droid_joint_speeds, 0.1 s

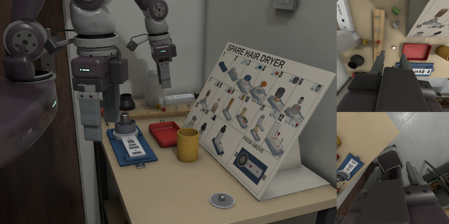R joints 1 -6 15 128 0 42 14, 316 -192 203, 1 0 -100, -25 -97 0, 71. L joints 17 16 20 105 3 32 -11, 433 299 140, 12 1 -99, 15 -99 1, 44. Torso joints 650. Base. Camera 411 -738 429, 3 93 -35, 100 -3 0

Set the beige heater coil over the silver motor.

[0.00, 0.00, 0.00, 0.00, 0.00, 0.00, 0.00, 0.24, 0.26, 0.56, -0.20, -0.74, 0.04, 0.25, -0.12, 0.49, 0.000, 0.000, 0.000, 0.00]
